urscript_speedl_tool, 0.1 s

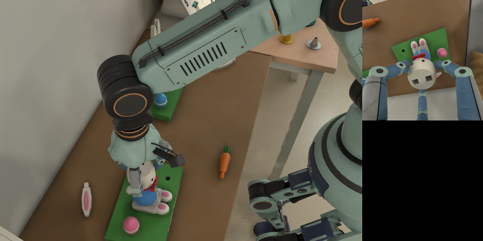R -85 654 373, 0 100 -1, -87 0 -50, 57, tips 0 -38 147, 31 18 147, -31 18 147. Base. Camera 807, 0 79 61, 100 0 0

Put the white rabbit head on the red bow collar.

speedl(in_tool([-0.002, -0.049, -0.105, -0.21, 0.13, 0.31]), a=5)
rq_move(118)
set_thumb([0.000, -0.023, 0.000])
set_index([0.026, 0.012, -0.001])
set_middle([-0.026, 0.015, -0.001])
set_base([0.000, 0.000, 0.00])
